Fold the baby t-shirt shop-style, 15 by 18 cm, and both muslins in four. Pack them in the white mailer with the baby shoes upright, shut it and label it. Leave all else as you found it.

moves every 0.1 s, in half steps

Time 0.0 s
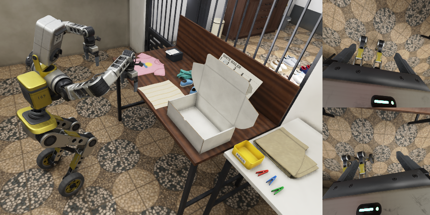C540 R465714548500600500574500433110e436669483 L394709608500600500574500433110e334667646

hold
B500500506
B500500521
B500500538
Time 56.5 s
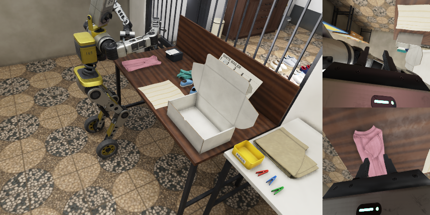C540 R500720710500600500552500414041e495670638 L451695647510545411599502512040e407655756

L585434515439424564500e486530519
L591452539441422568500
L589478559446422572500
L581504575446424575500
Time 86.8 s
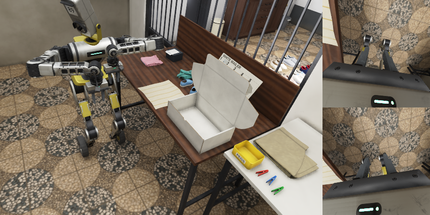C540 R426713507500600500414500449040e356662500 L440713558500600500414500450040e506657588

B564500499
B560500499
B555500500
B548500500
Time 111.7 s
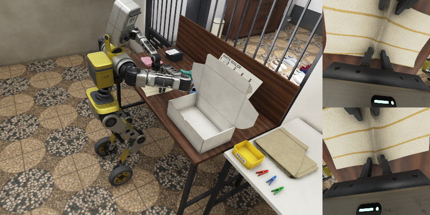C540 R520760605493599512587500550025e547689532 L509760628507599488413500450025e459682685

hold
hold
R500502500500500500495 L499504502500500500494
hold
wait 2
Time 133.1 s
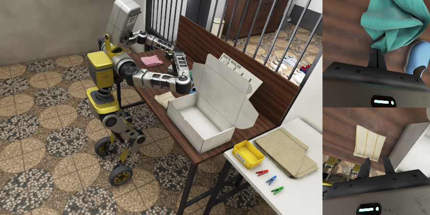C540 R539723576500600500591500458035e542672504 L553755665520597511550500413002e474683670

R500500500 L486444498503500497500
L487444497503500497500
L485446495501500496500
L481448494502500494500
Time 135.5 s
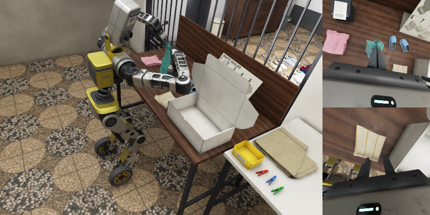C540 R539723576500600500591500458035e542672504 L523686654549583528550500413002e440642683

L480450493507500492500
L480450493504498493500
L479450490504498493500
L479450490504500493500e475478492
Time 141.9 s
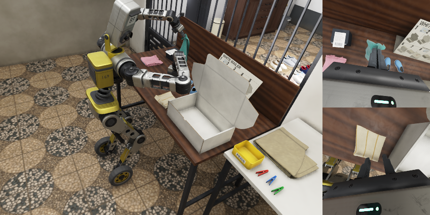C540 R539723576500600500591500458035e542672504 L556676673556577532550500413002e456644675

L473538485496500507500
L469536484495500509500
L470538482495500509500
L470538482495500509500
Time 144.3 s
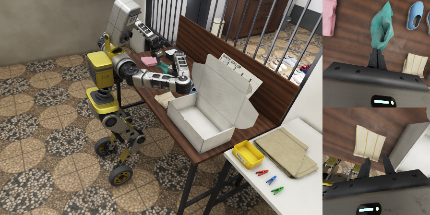C540 R539723576500600500591500458035e542672504 L512724648526595515550500413002e446655688

L465536480495500509500
L465534480496500507500
L465534480496500507500
L465532480495500509500
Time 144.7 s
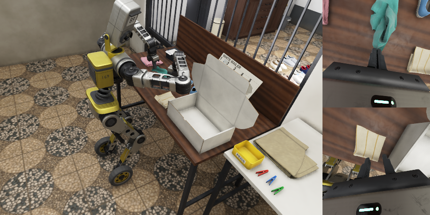C540 R539723576500600500591500458035e542672504 L504733643519597511550500413002e447658689

L465532480495500509500e504510501
L463532479495500509500e504508501
L463532479495500506500e504512501
L465532480495500506500e504514501
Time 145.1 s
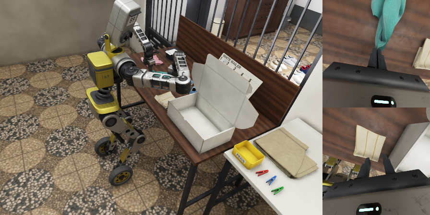C540 R539723576500600500591500458035e542672504 L496739639514599508550500413002e448661689

L465532480495500509500
L465532480495500509500
L465532480495500509500
L463532479495500509500
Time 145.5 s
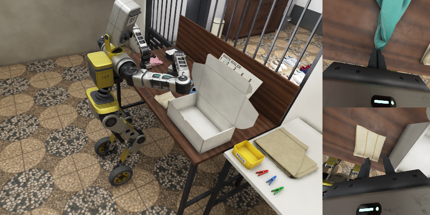C540 R539723576500600500591500458035e542672504 L488747634507600504550500413002e449665689

L463530479496500507500
L463530479496500507500
L460530479496500507500
L460530479498500506500
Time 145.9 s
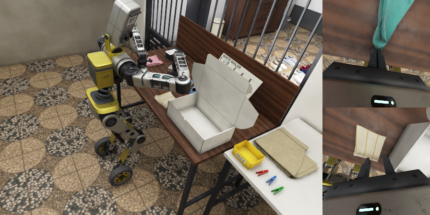C540 R539723576500600500591500458035e542672504 L480753630502600502550500413002e451669689

L463526479496500505500e511514496
L478516486
L493506496499500502500
hold
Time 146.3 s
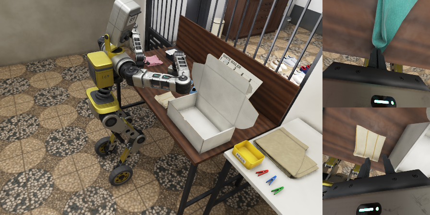C540 R539723576500600500591500458035e542672504 L475757627500600500550500413002e453672689

hold
L500498500500500500510
L500498500500500500507
hold
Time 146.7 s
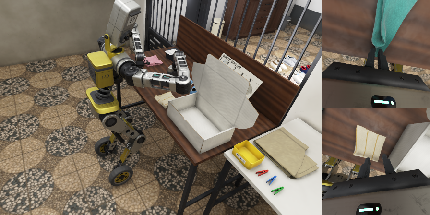C540 R539723576500600500591500458035e542672504 L475757627500600500550500413008e453672689

hold
L500500500500498500508
hold
L500500500500500500508
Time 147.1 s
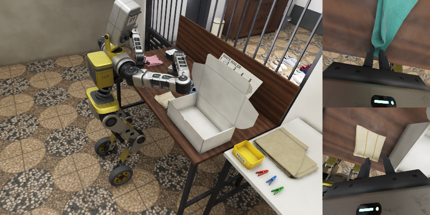C540 R539723576500600500591500458035e542672504 L475757627500600500550500414024e453672689

hold
L500498500500500500503
L500484500
L500468500500500500503
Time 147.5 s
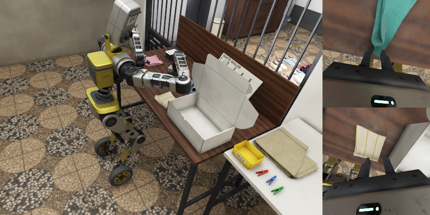C540 R539723576500600500591500458035e542672504 L475754627500600500550500414030e452671689

L500460500
L506460502500500500510
L525462517
L545466534500500500510
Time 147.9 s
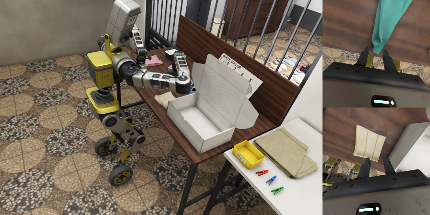C540 R539723576500600500591500458035e542672504 L477747629500600500550500413040e449666690

L554468541
L555468540500500500510
L555468540
L555468540502500501510e497484497
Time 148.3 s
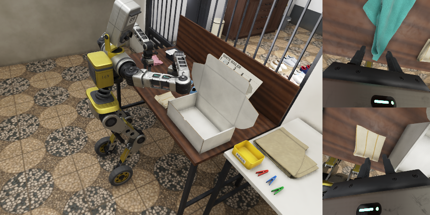C540 R539723576500600500591500458035e542672504 L489739638500600499550500414060e445663691

L555468540e502484494
L555468540500500500510e505492494
L557468541e504492495
L554470541501500498510
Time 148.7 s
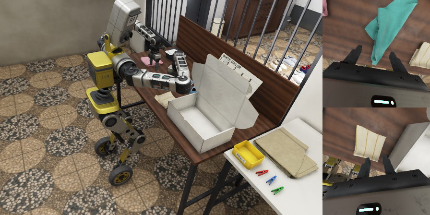C540 R539723576500600500591500458035e542672504 L503731648500600499550500414090e446661690

L555468540
L555468540500500500510
L555468540500500500500
L551470539
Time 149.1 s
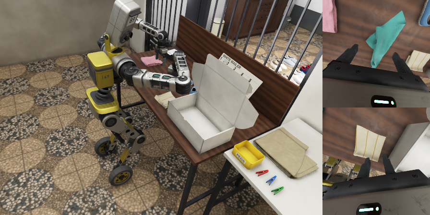C540 R539723576500600500591500458035e542672504 L515724657500600500550500413100e450660688

L530482523
hold
hold
L501500498
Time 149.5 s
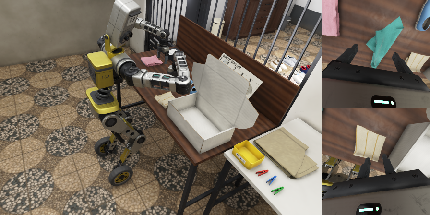C540 R539723576500600500591500458035e542672504 L517723659500600500550500413100e452660687

hold
R500502506500498500500 L500502500500500500493
R502506531500488500500 L493508502
R506510561500480500500 L487514502500500500493
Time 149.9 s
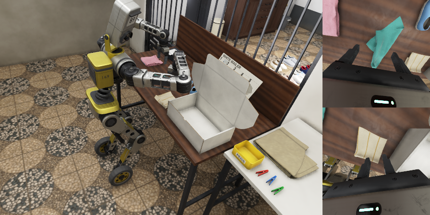C540 R540723579500600500592500461035e543672507 L517723659500600500550500413093e451660687

R507512575500476500500 L486516504
R505514576500474500500e515494574 L486516504500500500493
R505514573501472498500 L485516503
R507512575501474498497 L485516503500500500493
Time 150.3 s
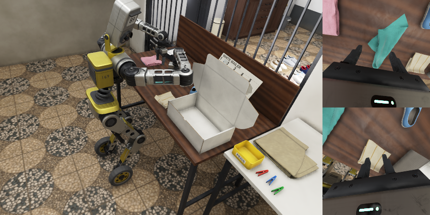C540 R541726595500600499598500480035e547671523 L514727659500600500550500413079e449662689

R507512575500474500500 L485516503e489500506
R505514573500474500500 L486516504500500500493e489502506
R505514573500474500500 L486516504e489504506
R507512575503474500500 L485518503500500500492
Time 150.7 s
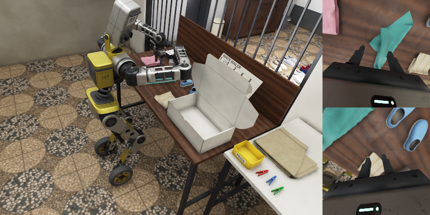C540 R542729613500600499600500502032e547673540 L510731660500600500550500413057e447662690

R507512575503474500500 L485516503
R507514575501474498497 L485516503500500500493
R505514573500474500497 L485516503
R505514571500476500500 L486518504500500500493
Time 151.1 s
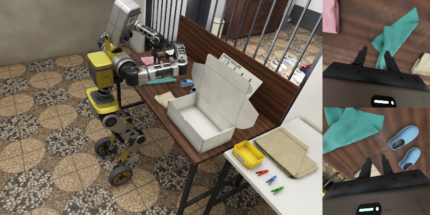C540 R544732630499600499598501522029e543676556 L507735661500600500550500413043e444664692

R506526561507478501500 L490526499
R503540548513482503500 L494536495500500500493
R504546541515484505500 L497540495
R503544542515484505497 L495540493499500502493
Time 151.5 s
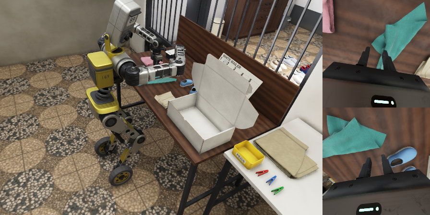C540 R544741640496600507593501536026e539682564 L506742660500600500550500413029e444667693

R503544542513482503500 L495538493
R503546539513482503500 L495538493500500500493e511510496
R503546539513484506500 L495540493
R501542538512486505500 L495536496
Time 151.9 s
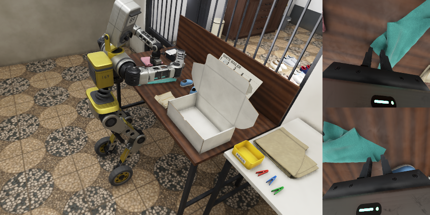C540 R545750648491599515589501546026e536689570 L505750658500600500550500413022e446670692

R500526524509490502500 L497522497
R501508508
L500500500
hold
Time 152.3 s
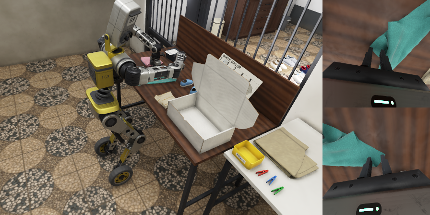C540 R545753651489598518586500550026e534692572 L504753658500600500550500413022e446672692

hold
hold
R503510500500500500497 L501512498
R506522502500500500495 L500524497
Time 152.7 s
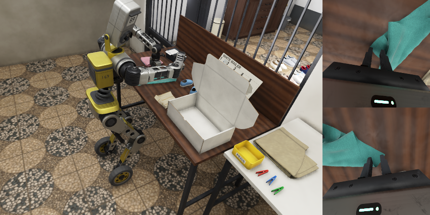C540 R545754652490598518586500550021e534692572 L504755658500600500550500413022e447672692

R505530504e492506509 L498530499
R505528504 L498528499
R503518503 L500520500
R502512501 L500512500
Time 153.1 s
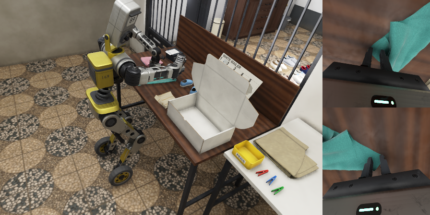C540 R546759652489598518586500550021e532694574 L504760658500600500550500413022e448675692

R501508498 L500508500
R500506500 L500508500
L500506500
hold
hold
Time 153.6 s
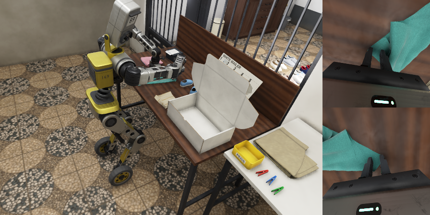C540 R546760652490598518586500550021e532694574 L504760658500600500550500413022e448676692

R500504500500500500496 L500506500500500500496
hold
hold
hold
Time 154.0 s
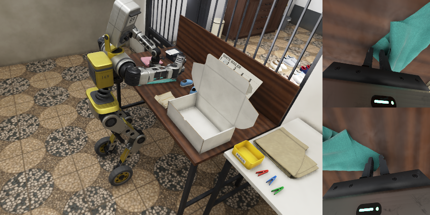C540 R546760652490598518586499550017e532694574 L504760658500600500550500413018e448676692

R500504500499500502495 L500506500499500502495
hold
hold
hold
R500504500500500500497 L498506499500500500496
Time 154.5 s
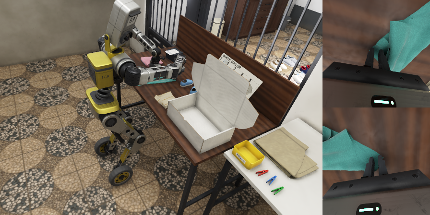C540 R546760652489598518586500550012e532695574 L504760658500600500550500413014e448676692

hold
hold
hold
R500504500500500500497 L500506500499500502497
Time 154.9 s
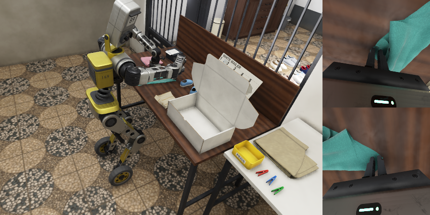C540 R546760652490598518586500550009e532694574 L504760658500600500550500413009e448676692

hold
R501504498499500502506 L499506502500500500504
hold
R500504500500500500495 L499506502499500502495
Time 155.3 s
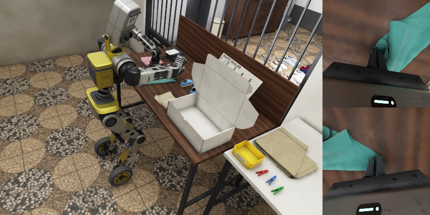C540 R546760652489598518586500550005e532695574 L504760658500600500550500413002e448676692

hold
hold
L498506499500500500500
hold
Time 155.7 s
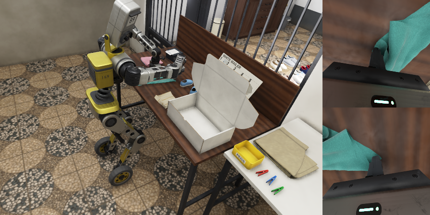C540 R546760652490598518586500550000e532695574 L504760658500600500550500413000e448676692

L499506502
hold
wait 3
R500494500 L499496502
R500484500 L497486500
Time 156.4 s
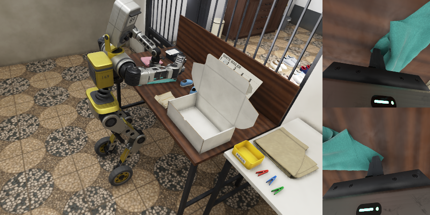C540 R546759652490598518586500550000e532694574 L504760658500600500550500413000e448676692

R500478500 L500478500
R500476500 L501476498
R500478500 L500476500
R500480500 L500478500e498482499
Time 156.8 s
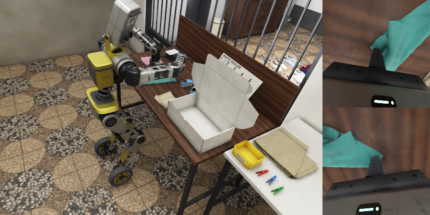C540 R546755652490598518586500550000e533692573 L504755658500600500550500413000e447674692

R500488500 L500486500
hold
hold
hold
R500500500500508500510 L500500500500514497510
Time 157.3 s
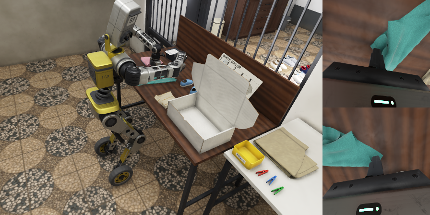C540 R546753652490598518587500550000e533691573 L504753658500600500549500413000e447672692

R499500502498514499508 L502502501500528497508
R499502502497516500500 L502502501498534496500
R499502502497518500500 L503500500498534496503
R500502500498518499503 L501500498498534496500
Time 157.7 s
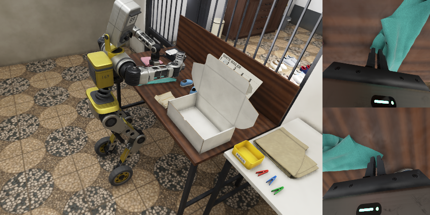C540 R546754652492598518592501540006e533691573 L505754658503600499528498404008e445673693

R500500500500516500505 L501502498498534496504
R497500500499516502500 L500502500498534496500
R497500500497516500503 L500502500500534497500
R499502502498516499500 L501500498501534496500e496498502
